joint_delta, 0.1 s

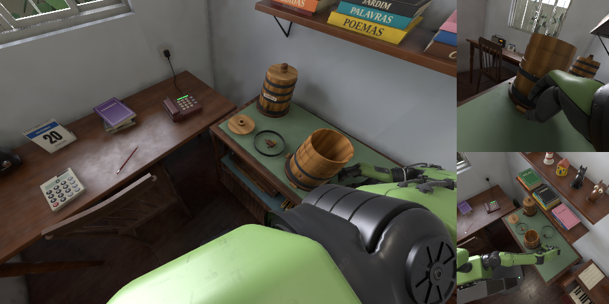R joints -55 71 43 86 59, 141 -563 857, 14 43 -89, 83 44 34, 24, tips 15 27 125, 23 66 125, 6 67 125, -10 40 66. Torso joints 721. Base. Camera 114 -29 1463, 50 -22 -84, -41 -91 0

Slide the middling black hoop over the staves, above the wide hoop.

R501505498486502501t500500500i500500500m500500500r500500500 B500500500
